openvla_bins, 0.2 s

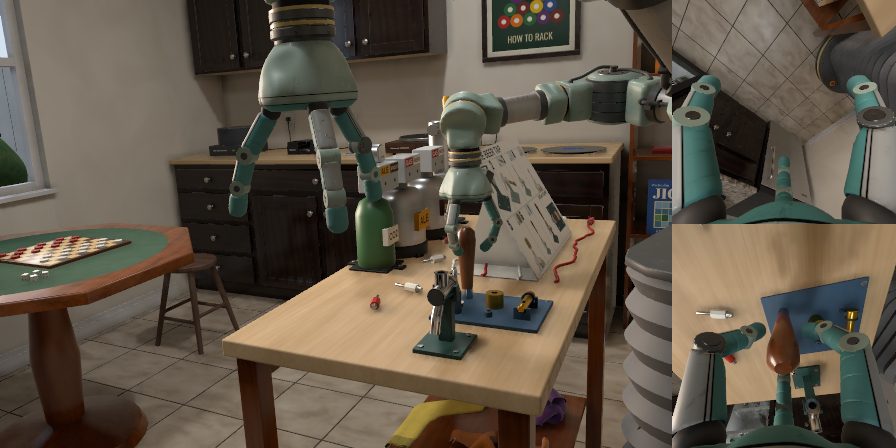R 248 39 1144, 7 97 21, 35 18 -92, 47, tips 0 -32 147, 27 16 146, -27 16 146. L -19 -21 585, 7 97 21, 71 -20 67, 142, tips 0 82 147, 71 -41 147, -71 -41 147. Base. Camera 411, -7 -97 -21

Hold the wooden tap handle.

128 129 129 128 128 128 85 128 128 128 128 128 128 128 128 128 128 128 128 128 128 128 255 128 128 128 128 128 128 128 128 128 128 128 128
